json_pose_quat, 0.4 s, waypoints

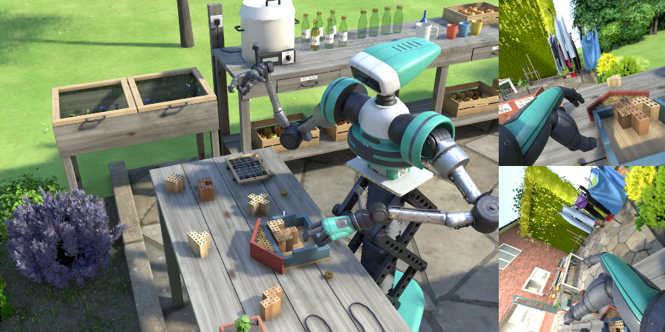R 383 -356 498, 40 91 10, 91 -38 -15, 96, tips 15 -12 123, 24 105 124, 6 106 125, -10 40 66, -21 39 59. L 470 144 141, 24 -52 -82, -91 18 -38, 73, tips 15 -2 124, 24 -90 125, 6 -91 125, -10 -40 66, -21 -39 60. Base. Camera 1414 1174 1263, -48 -71 -52, -82 57 -4
{"right": {"position": [0.383, -0.356, 0.498], "rotation": [0.451, -0.588, -0.323, -0.588], "gripper": 0.096, "thumb": [0.015, -0.012, 0.123], "index": [0.024, 0.105, 0.124], "middle": [0.006, 0.106, 0.125], "ring": [-0.010, 0.040, 0.066], "little": [-0.021, 0.039, 0.059]}, "left": {"position": [0.470, 0.144, 0.141], "rotation": [0.062, 0.571, -0.764, 0.293], "gripper": 0.073, "thumb": [0.015, -0.002, 0.124], "index": [0.024, -0.090, 0.125], "middle": [0.006, -0.091, 0.125], "ring": [-0.010, -0.040, 0.066], "little": [-0.021, -0.039, 0.060]}, "base": [0.000, 0.000, 0.000]}

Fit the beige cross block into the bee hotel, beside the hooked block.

{"right": {"position": [0.395, -0.326, 0.388], "rotation": [0.409, -0.645, -0.466, -0.447], "index": [0.023, 0.106, 0.124]}, "left": {"position": [0.560, 0.248, 0.145], "rotation": [0.159, 0.646, -0.706, 0.242], "gripper": 0.074, "index": [0.024, -0.091, 0.125], "middle": [0.006, -0.090, 0.125]}}
